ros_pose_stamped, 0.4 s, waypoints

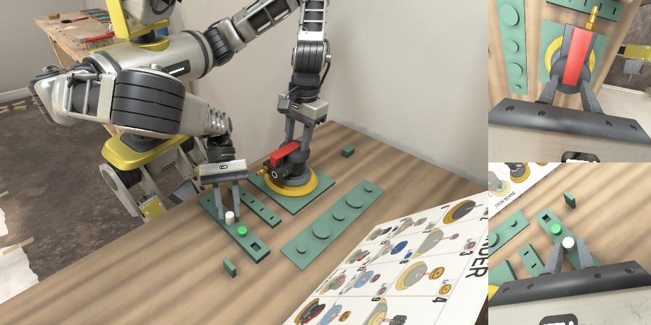R 357 -87 817, 54 -46 -71, -65 -76 0, 27. L 395 137 914, 0 0 -100, -98 20 0, 42. Base. Camera 639 -371 1289, -50 60 -63, 78 63 -1
right_pose: {position: {x: 0.3566, y: -0.0869, z: 0.8169}, orientation: {x: 0.866, y: -0.321, z: 0.360, w: 0.131}}
right_gripper: {position: 0.0275}
left_pose: {position: {x: 0.3951, y: 0.1375, z: 0.9144}, orientation: {x: -0.634, y: 0.773, z: -0.001, w: 0.000}}
left_gripper: {position: 0.0419}
base: {forward: 0.0000, left: 0.0000, turn_left: 0.000}

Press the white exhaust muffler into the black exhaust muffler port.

right_pose: {position: {x: 0.3569, y: -0.0870, z: 0.8163}, orientation: {x: 0.867, y: -0.320, z: 0.359, w: 0.131}}
right_gripper: {position: 0.0115}
left_pose: {position: {x: 0.3951, y: 0.1374, z: 0.9074}, orientation: {x: -0.635, y: 0.773, z: -0.001, w: 0.001}}
left_gripper: {position: 0.0418}
